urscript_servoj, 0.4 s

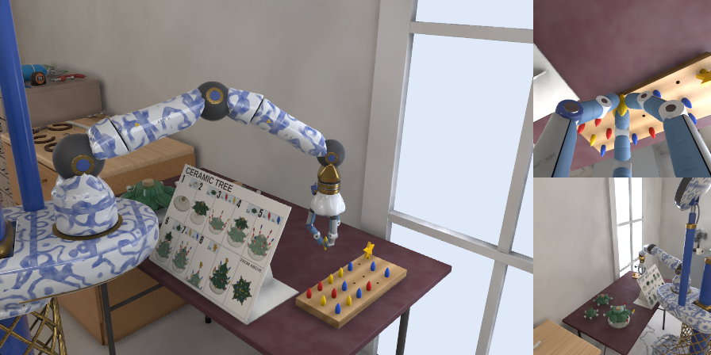R joints -5 67 -32 61 34 60 8, 655 -108 851, 0 0 -100, 82 -58 0, 9, tips 0 -12 146, 11 6 146, -10 6 146. Torso joints 572. Base. Camera 30 -1147 1514, 37 85 -37, 92 -39 1
servoj([-0.0883, 1.1675, -0.5584, 1.0651, 0.5920, 1.0551, 0.1437])
rq_move(239)
set_thumb([0.000, -0.012, 0.146])
set_index([0.011, 0.006, 0.146])
set_middle([-0.010, 0.006, 0.146])
set_torso([0.572])
set_base([0.000, 0.000, 0.0000])

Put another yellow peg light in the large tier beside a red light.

servoj([-0.2140, 1.0771, -0.5619, 1.2275, 0.5799, 0.9897, 0.1964])
rq_move(255)
set_thumb([0.000, -0.005, 0.142])
set_index([0.001, 0.000, 0.140])
set_middle([-0.002, 0.001, 0.141])
set_base([0.000, 0.000, -0.0001])
